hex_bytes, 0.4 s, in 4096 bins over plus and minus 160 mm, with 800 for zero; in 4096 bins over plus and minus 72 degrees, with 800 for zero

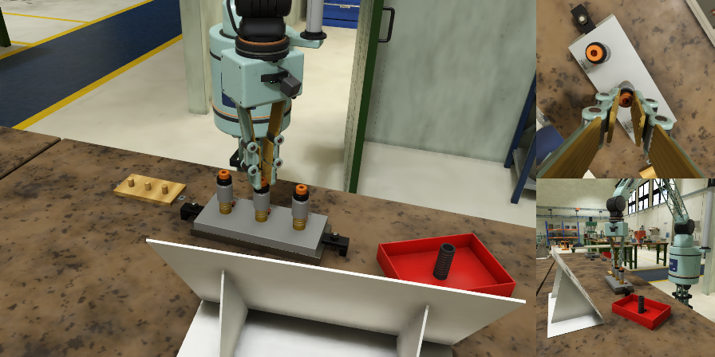R -5 474 754, 0 100 0, -85 0 -52, 18. Camera 624, 1 54 84, 100 -1 0

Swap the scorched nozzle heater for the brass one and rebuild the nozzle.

7FB801800800800800C35
